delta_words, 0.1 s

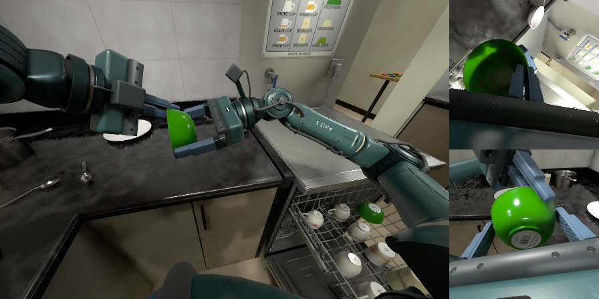R -92 160 271, -96 20 -22, -26 -19 95, 101. L -108 123 292, 56 51 65, 14 -83 54, 5. Base. Head -14 37. Camera 1226, 0 60 80, 100 0 0

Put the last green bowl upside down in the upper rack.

R right 0 tipaway 0 close 1 L right 0 close 1 B500500500 E501500
